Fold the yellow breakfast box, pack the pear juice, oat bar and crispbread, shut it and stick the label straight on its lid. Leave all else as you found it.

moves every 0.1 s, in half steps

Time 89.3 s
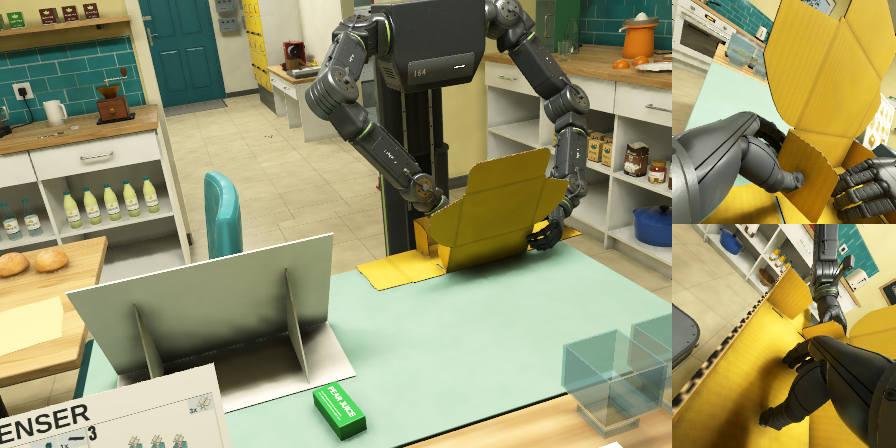C523 R559659560503599490599499515067t511499604i516578605m503579605r489580602l477579590e491557562 L597650553407531482479496598033t513484605i518438606m504439606r489440602l477437592e653596642

L483502509505504493500t500491498i500508499m500504499r500504500l500505500
L485502507504504491500t502477493i500516496m500508498r500505500l500507500
L484500503505504493500t502483495i500512497m500505498
L482500501t502484495i499513496m500507498r500506500l500506500
L480500500503502495500t501491497i499511497m500506499r500506500l500506500
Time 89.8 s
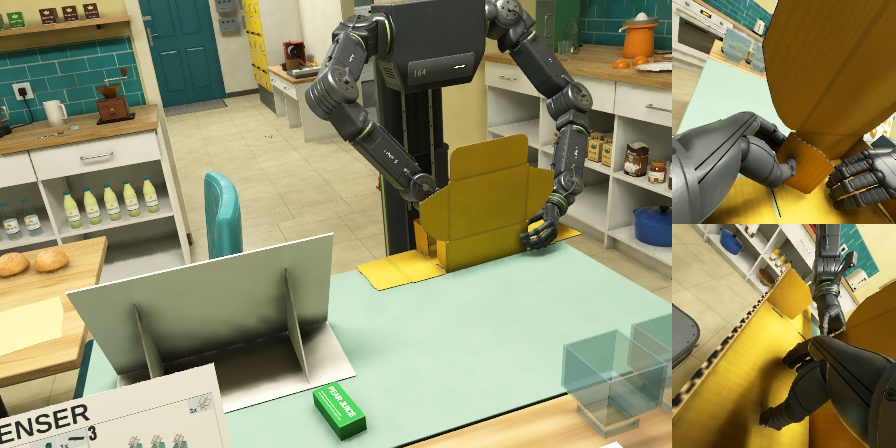C523 R559659560503599490599499516067t511499604i516578605m503579605r489580602l477579590e491557562 L595650554408536485481494598010t513469601i518447604m504446604r489445602l477444592e654595641

L477500498t501494499i499509499
L475500494t501499500i500504500m500502500r500502499l500504500
L470500493t500504502i500502501m500500501r500502499
L468498492t500502501i500505499m500502500
L476498492t502486494i500512495m500506498r501502499
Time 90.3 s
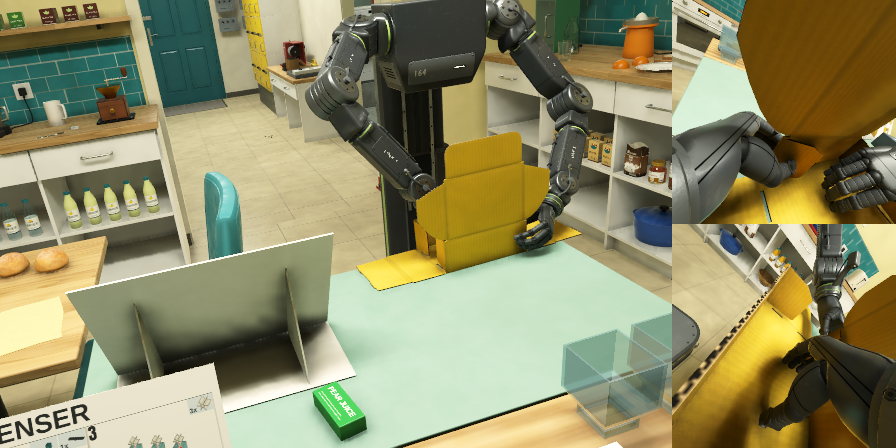C523 R560659560503599490599499516067t511499604i517578605m503579605r489580602l477579590e491557563 L591651553409538485481493598008t513470602i517450605m504448604r489449602l476450592e653595639

L482500493t503482492
L489500496t503482492i500514494m500508497r500502499l501502499
L489500496t503482492
L491500496t503481491i499514495m500508498
L489500494t503478490i498515495
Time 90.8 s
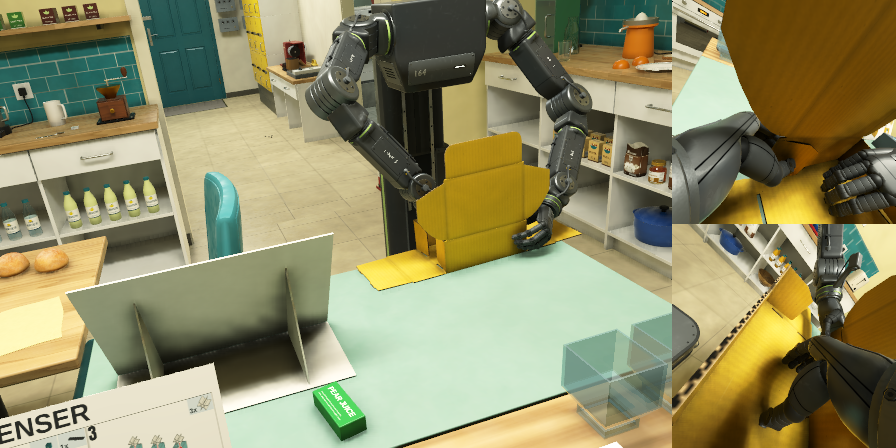C523 R560659560503599490599499516067t511499604i516578605m503579605r489580602l477579590e491557563 L590651552409538485481493598003t513468602i519453603m503452603r489450601l477452591e653595638

L489500494t504476488i498515494m501509497
L489502494t504474487i499516493r501501500
L489506494t505473486i500518492m501510496
L489510496
L487510498t505472484i501519491r500501500
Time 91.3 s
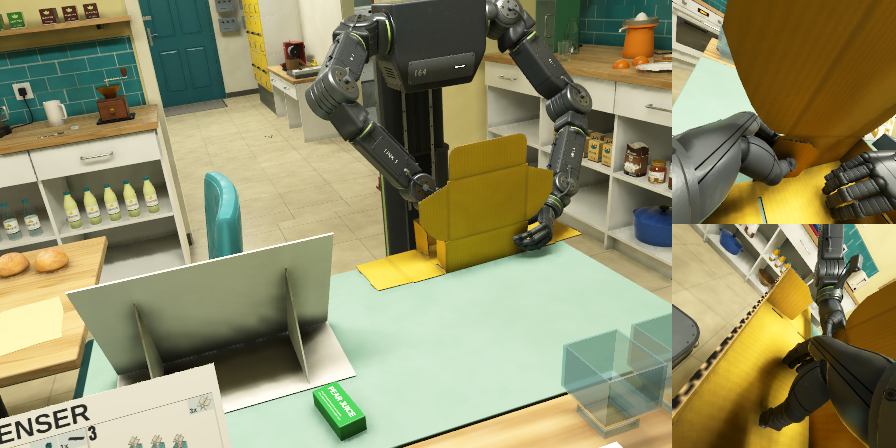C523 R560659560503599490599499516067t511499604i516577605m503579605r489580602l477579590e491557563 L591651551409538485481493598002t514468602i517453605m505453604r490452601l477452591e652595638

Lt503470483m499510495
L486508499
Lt503469482i498520490m500511495r500502500
Lt504468481
Lt504467480i498521489m501511494
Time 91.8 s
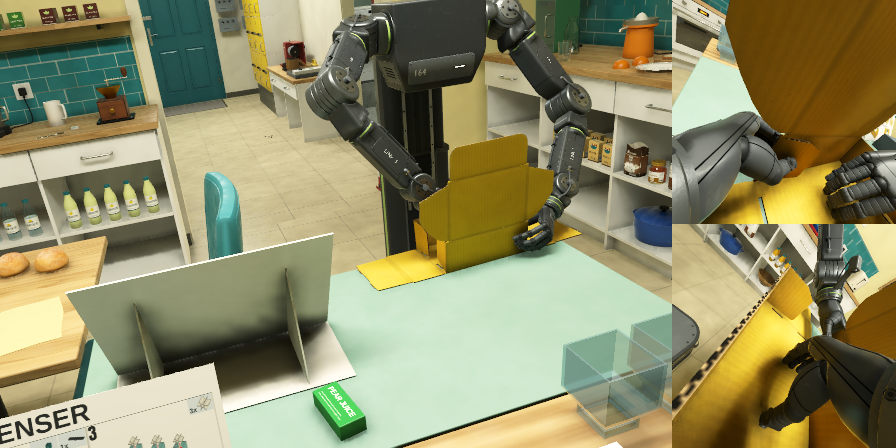C523 R560659560503599490599499515067t511499604i516577605m503579605r489580602l477579590e491557563 L591651551409537485481494598001t515468602i518454605m504454604r490453601l477452591e652595637

R494516499 Lt503467479i498522489r500503499
R491500496 L490506502t504465476i498523488m500511495
R488480492 L494508503
R488460490500498500500
R487436494t501506500i500494500m500495500r500495500l500497501
